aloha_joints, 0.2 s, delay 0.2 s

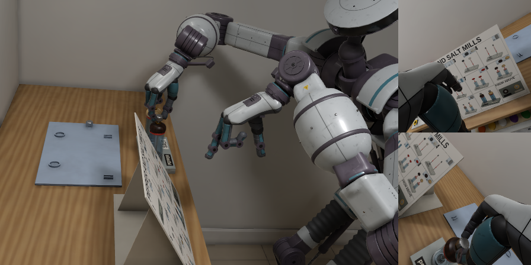R joints 117 62 -82 126 67 -68 44, 657 -178 180, 1 -1 -100, 92 40 0, 10, tips 22 36 153, 24 77 154, 9 56 79. L joints 89 55 -36 140 62 -108 62, 562 211 252, 0 0 -100, -100 0 0, 83, tips 22 14 152, 22 -126 154, 8 -54 93. Torso joints 411. Base. Camera 1065 1231 809, -33 -85 -42, -94 30 13
[1.549, 0.967, -0.624, 2.436, 1.087, -1.888, 1.089, 0.70, 0.022, 0.014, 0.152, 0.022, -0.126, 0.154, 0.008, -0.054, 0.093, 2.037, 1.089, -1.425, 2.196, 1.177, -1.185, 0.763, 0.09, 0.022, 0.036, 0.153, 0.024, 0.077, 0.154, 0.009, 0.056, 0.079, 0.411, 0.000, 0.000, 0.000]

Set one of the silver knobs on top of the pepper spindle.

[1.550, 0.967, -0.624, 2.436, 1.088, -1.889, 1.089, 0.70, 0.022, 0.014, 0.152, 0.022, -0.130, 0.153, 0.008, -0.054, 0.093, 2.037, 1.089, -1.425, 2.196, 1.176, -1.185, 0.763, 0.11, 0.021, 0.034, 0.153, 0.023, 0.080, 0.154, 0.009, 0.056, 0.079, 0.411, 0.000, 0.000, 0.000]
